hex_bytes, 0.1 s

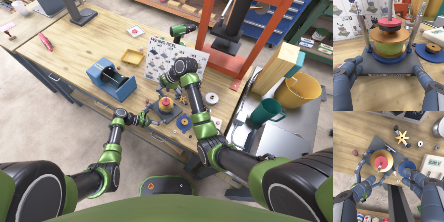R 16 711 463, 4 100 -1, 99 -4 -14, 56, tips 0 -37 145, 12 36 147, -12 36 146. L -54 868 437, 67 45 59, 63 7 -78, 110, tips 0 63 146, 12 -63 147, -12 -64 147. Base. Camera 1802, 0 89 46, 100 0 0

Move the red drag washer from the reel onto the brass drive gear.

8107DD8A88008008008C6800800800800800800800800800800800800800800800205800800800800800800800800800800800800
